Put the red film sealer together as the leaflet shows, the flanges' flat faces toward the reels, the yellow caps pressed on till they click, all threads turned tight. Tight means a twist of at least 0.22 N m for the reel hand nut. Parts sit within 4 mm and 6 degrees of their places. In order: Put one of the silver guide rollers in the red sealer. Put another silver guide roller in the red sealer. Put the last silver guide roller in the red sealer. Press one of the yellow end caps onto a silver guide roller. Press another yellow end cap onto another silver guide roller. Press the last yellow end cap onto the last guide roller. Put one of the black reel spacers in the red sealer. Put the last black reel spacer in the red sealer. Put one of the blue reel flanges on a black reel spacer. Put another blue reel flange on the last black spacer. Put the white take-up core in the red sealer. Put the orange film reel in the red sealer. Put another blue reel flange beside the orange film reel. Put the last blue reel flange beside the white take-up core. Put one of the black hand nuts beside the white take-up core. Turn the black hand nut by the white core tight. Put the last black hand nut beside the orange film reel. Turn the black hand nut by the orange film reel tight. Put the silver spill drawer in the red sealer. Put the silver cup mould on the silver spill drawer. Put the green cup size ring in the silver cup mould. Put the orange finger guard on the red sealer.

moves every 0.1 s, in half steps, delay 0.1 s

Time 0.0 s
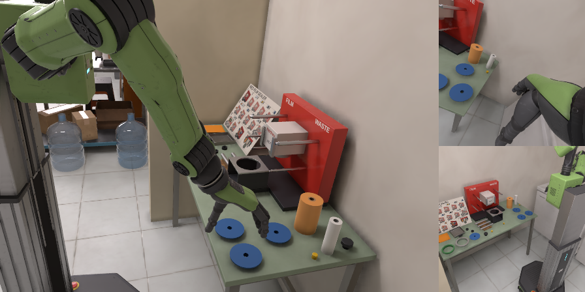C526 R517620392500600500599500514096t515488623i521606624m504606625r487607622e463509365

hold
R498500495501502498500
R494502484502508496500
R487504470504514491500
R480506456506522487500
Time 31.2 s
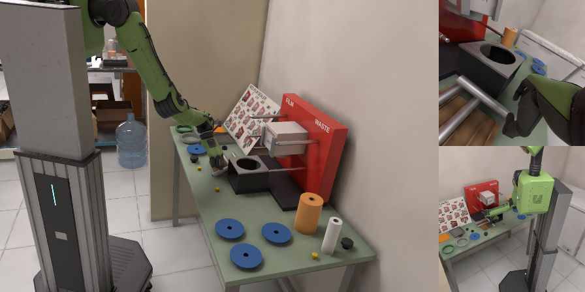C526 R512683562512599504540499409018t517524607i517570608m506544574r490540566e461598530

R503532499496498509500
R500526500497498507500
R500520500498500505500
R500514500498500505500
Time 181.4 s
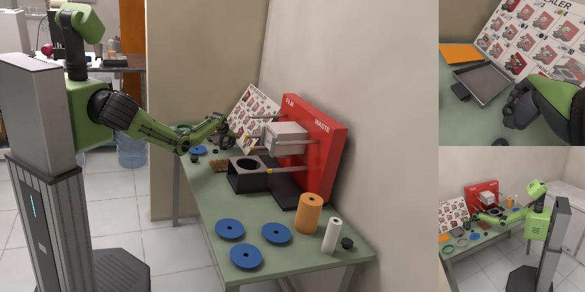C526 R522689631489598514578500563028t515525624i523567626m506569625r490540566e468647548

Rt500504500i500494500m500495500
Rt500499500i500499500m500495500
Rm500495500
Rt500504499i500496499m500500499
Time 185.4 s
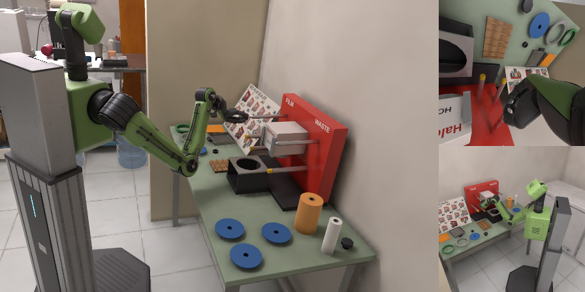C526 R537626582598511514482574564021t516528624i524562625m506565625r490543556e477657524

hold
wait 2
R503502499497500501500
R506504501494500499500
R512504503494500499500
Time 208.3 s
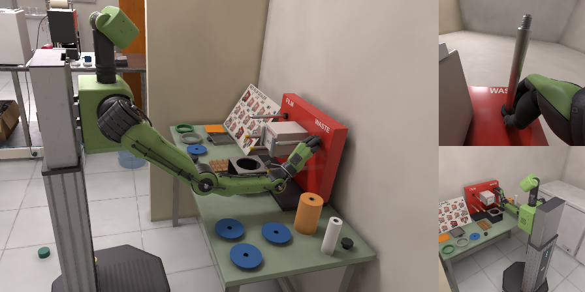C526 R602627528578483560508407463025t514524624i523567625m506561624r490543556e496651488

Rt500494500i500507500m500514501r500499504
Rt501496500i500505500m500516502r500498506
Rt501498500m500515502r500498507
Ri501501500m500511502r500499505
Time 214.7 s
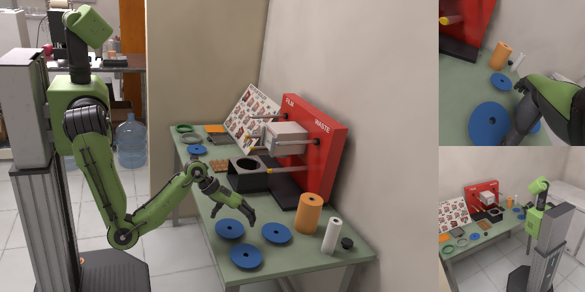C526 R524674466515599500596486476096t515476617i521613620m504614621r488615617e439672441

R492502503499500508500t500506502i500498500m500500499
Rt500502501i500500499
Rt500500501
Rt500499500
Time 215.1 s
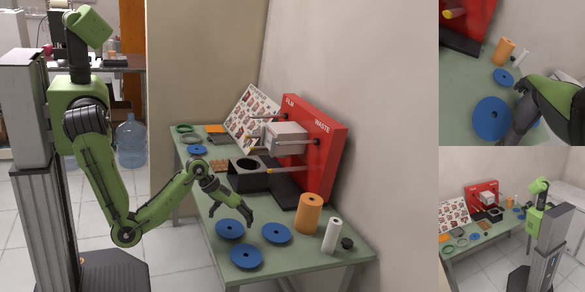C526 R522675466509600499597491476096t515479618i521613620m504614620r488615617e441672444

Ri500501500m500501501
hold
hold
hold
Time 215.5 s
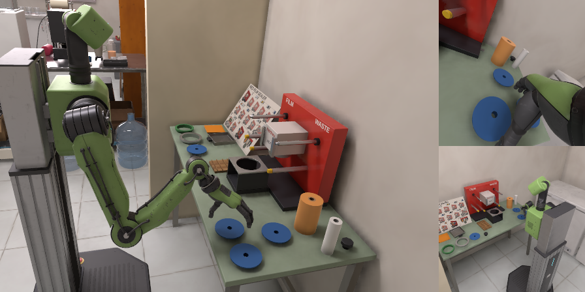C526 R522675466509600499597491476096t515480618i521614619m504615621r488615617e441672444

hold
hold
R501504503
R502520514504498502500
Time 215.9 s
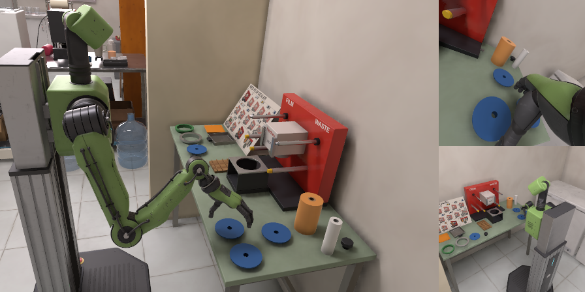C526 R522675467509600499597491476096t515480618i521614619m504615621r488615617e441672444

R506536527505494502500
R506542525506494501500
R503540517504496500500
R500534509502496501500
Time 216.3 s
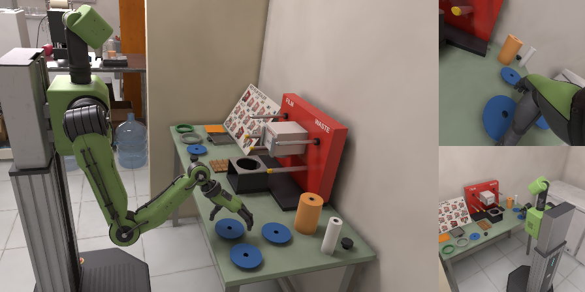C526 R523682471508600503598493479096t515480618i521614619m504615621r488615617e439674447

R500528504500496500500
R501524503
R499518502
hold
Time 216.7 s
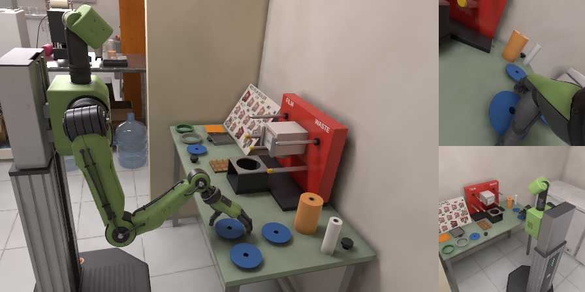C526 R523689472508600504598493482096t515480618i521614619m504615621r488615617e435676448

R500502500500500500500
R500500500
hold
hold
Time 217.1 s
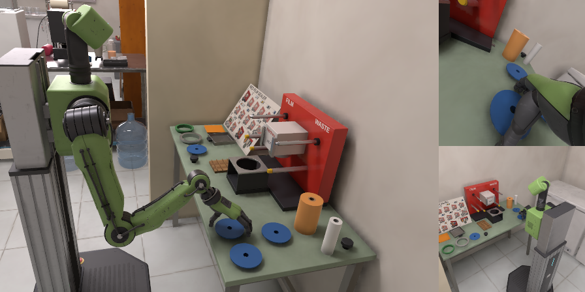C526 R523689472508600504598493482096t515480618i521614619m504615621r488615617e435676448

hold
hold
Rt500505503i500495503m500494503r500495503
hold
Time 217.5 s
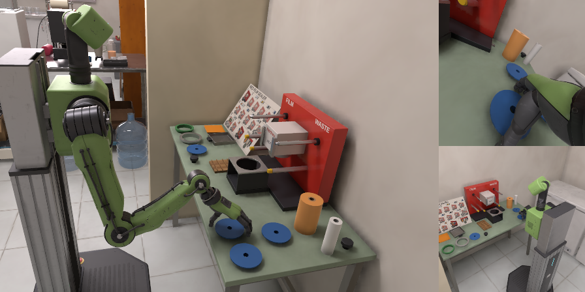C526 R523689472508600504598493482096t515480619i521613620m504613622r488614618e435676448

Rt500506503i500495503m500494503r500495503
Rt500505503i500495503m500495502r500495502
Rt500504502i500495502m500495501r500495501
Rt500506502i500494502m500495500r500495501
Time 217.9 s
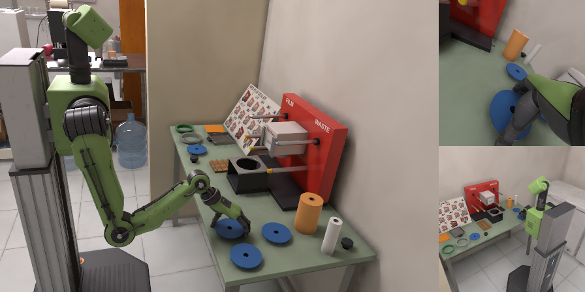C526 R523689472508600504598493482096t515486622i521605624m504605625r488606621e435676448

Rt500507502i500498501m500495500r500494500
Rt500501500i500501499m500494500r500494500
Rt500501500i500499500m500499500r500495500
Rt500506502i500496501m500498501
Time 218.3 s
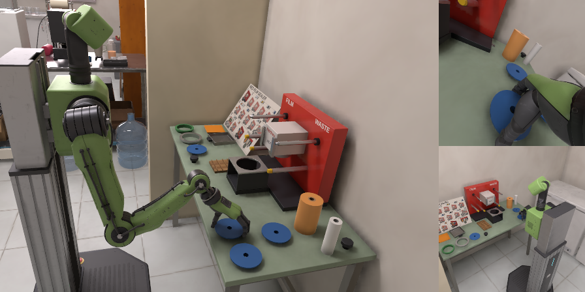C526 R523689472508600504598493482096t515487622i521603625m504602625r488599621e435676448

Rt500511503i500495502m500498501
Rm500497501
R500502500m500495501r500499500
Ri500494501m500495500r500498500
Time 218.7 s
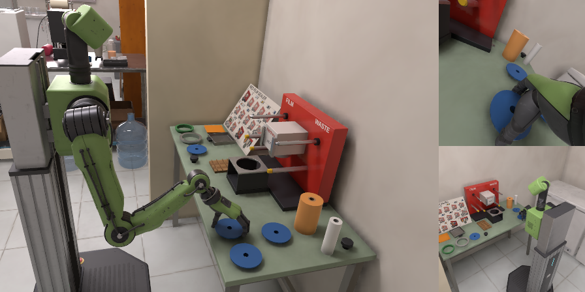C526 R523689472508600504598493482096t515489623i521603625m504603626r488598621e435676448

Ri500494502
Rr500498500
hold
hold
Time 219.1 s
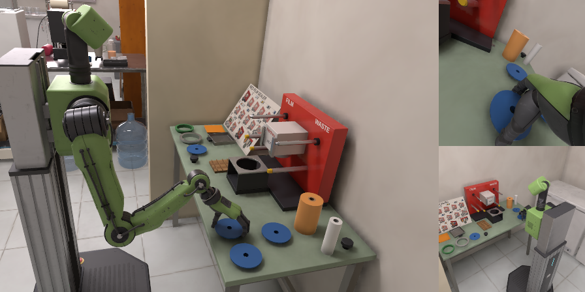C526 R523689472508600504598493482096t515488623i521603625m504602625r488598621e435676448

hold
hold
hold
hold
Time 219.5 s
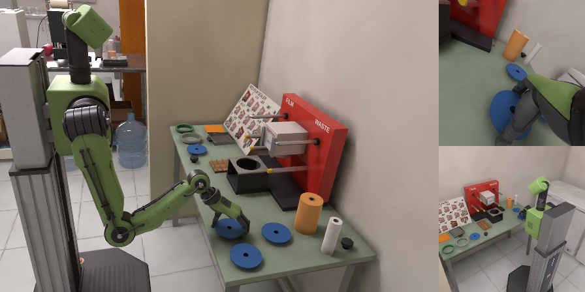C526 R523689472508600504598493482096t515488623i521603625m504602625r488598621e435676448

hold
R500490500
R500478500498500499500
R500458500495496498500
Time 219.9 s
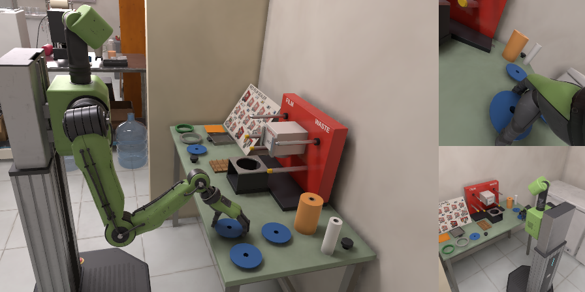C526 R523687472508600503598493482096t515488623i521602625m504602625r488598621e436675448

R501442498488490497500
R501440498477476496500
R500446496467464496500t498509502i499496501
R500454496462458496500
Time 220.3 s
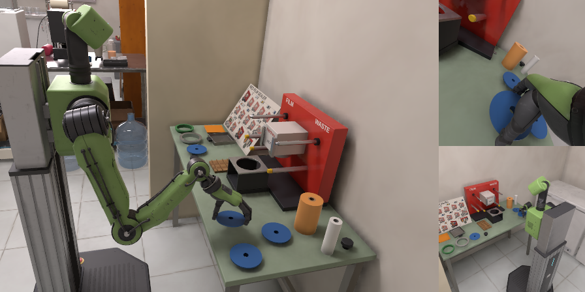C526 R523676471510599493599489496096t515488623i521602625m504602625r488598621e440674448

R502460496460456495500
R503462499460456495500
R504464500460456495500
R506462501459458494500
